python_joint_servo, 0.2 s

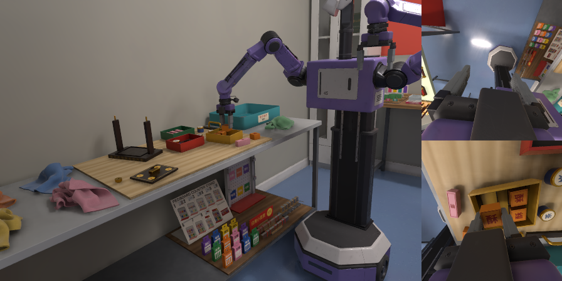R joints 134 0 -43 106 57 -54 -60, 415 -490 107, 0 0 -100, 15 -99 0, 42. L joints 159 59 62 115 4 -135 104, 348 240 410, 0 0 -100, 0 -100 0, 94. Torso joints 732. Base. Camera 1612 661 510, -65 -70 -28, -72 69 -8
right.servo_j([2.339, 0.003, -0.746, 1.846, 0.997, -0.935, -1.047])
right.gripper.move(0.042)
left.servo_j([2.776, 1.025, 1.076, 1.999, 0.073, -2.361, 1.815])
left.gripper.move(0.094)
torso.move(0.732)
base.move(0.000, 0.000, 0.000)

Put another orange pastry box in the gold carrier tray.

right.servo_j([2.335, 0.003, -0.745, 1.840, 0.997, -0.938, -1.041])
right.gripper.move(0.032)
left.servo_j([2.770, 1.022, 1.076, 1.994, 0.069, -2.359, 1.811])
base.move(-0.029, 0.000, 0.000)
